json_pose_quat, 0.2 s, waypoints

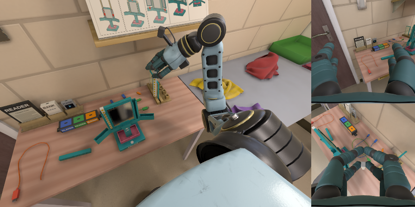R 429 -292 314, 59 43 -68, 60 -80 1, 0, tips 19 -5 130, 19 8 130, -19 11 132, -19 -11 132. L 336 425 294, 84 -54 -7, -54 -83 -16, 112, tips 19 66 131, 19 -66 131, -19 -66 131, -19 66 131. Base. Head -39 50. Camera 112 -49 593, 50 -41 -76, -63 -78 0
{"right": {"position": [0.429, -0.292, 0.314], "rotation": [0.120, -0.870, -0.291, -0.380], "gripper": 0.000, "thumb": [0.019, -0.005, 0.130], "index": [0.019, 0.008, 0.130], "middle": [-0.019, 0.011, 0.132], "ring": [-0.019, -0.011, 0.132]}, "left": {"position": [0.336, 0.425, 0.294], "rotation": [0.139, 0.684, -0.260, 0.667], "gripper": 0.112, "thumb": [0.019, 0.066, 0.131], "index": [0.019, -0.066, 0.131], "middle": [-0.019, -0.066, 0.131], "ring": [-0.019, 0.066, 0.131]}, "base": [0.000, 0.000, 0.000], "head": [-0.682, 0.866]}

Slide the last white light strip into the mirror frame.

{"right": {"position": [0.422, -0.264, 0.338], "rotation": [0.165, -0.832, -0.386, -0.361], "thumb": [0.019, -0.003, 0.129], "index": [0.019, 0.004, 0.129], "middle": [-0.019, 0.004, 0.129], "ring": [-0.019, -0.004, 0.129]}, "left": {"position": [0.336, 0.425, 0.295]}}
